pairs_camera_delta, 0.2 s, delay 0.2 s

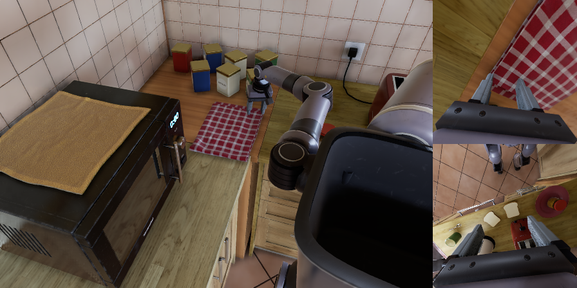R 648 -119 743, 2 72 69, -90 -29 33, 94. L 166 -143 1305, -5 63 78, -99 5 -11, 50. Camera 844, -2 -72 -69

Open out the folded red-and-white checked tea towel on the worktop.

R: position x=+0 y=+0 z=+0 | L: position x=+8 y=-13 z=-7 rotation rx=-2.1 ry=-13.3 rz=-15.3
